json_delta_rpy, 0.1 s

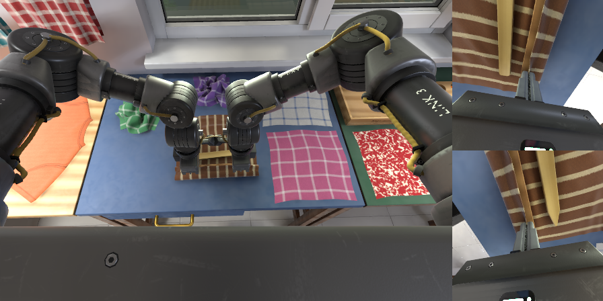R 413 -40 814, 1 0 -100, 100 4 1, 2. L 406 102 814, 1 0 -100, -100 -4 -1, 2. Base. Head 0 62. Camera 115 0 1474, 47 0 -88, 0 -100 0

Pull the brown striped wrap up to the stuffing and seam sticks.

{"right": {"position": {"x": 1.0, "y": 0.0, "z": -1.1}, "grip": 0.04}, "left": {"position": {"x": 0.1, "y": 0.0, "z": -1.1}, "grip": 0.04}}
